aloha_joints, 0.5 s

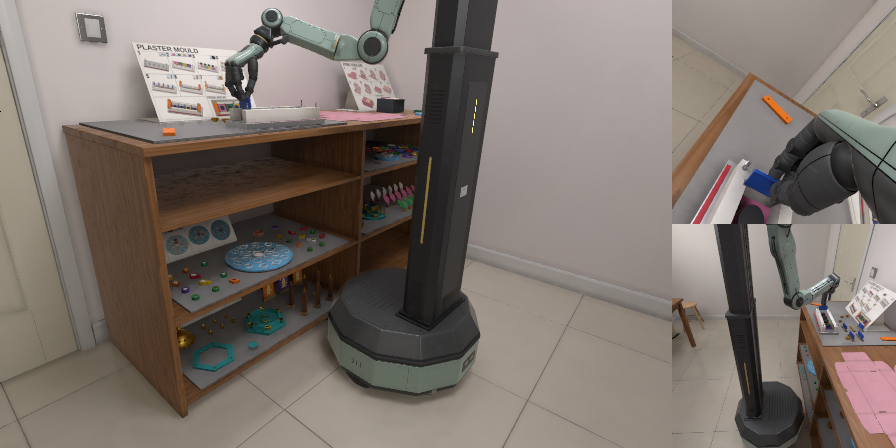R joints -35 10 99 26 -80 -43, 447 382 992, 0 3 -100, 18 98 3, 0, tips 20 46 149, 31 64 151, 9 66 149, -14 52 67. Torso joints 826. Base. Camera -679 1173 1045, 62 -70 -35, -74 -67 2
[-0.607, 0.169, 1.725, 0.461, -1.399, -0.743, 0.00, 0.020, 0.046, 0.149, 0.031, 0.064, 0.151, 0.009, 0.066, 0.149, -0.014, 0.052, 0.067, 0.826, 0.000, 0.000, 0.000]

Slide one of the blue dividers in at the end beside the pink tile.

[-0.605, 0.169, 1.706, 0.464, -1.383, -0.754, 0.00, 0.022, 0.057, 0.146, 0.029, 0.057, 0.148, 0.008, 0.062, 0.148, -0.014, 0.052, 0.067, 0.826, 0.000, 0.000, 0.000]
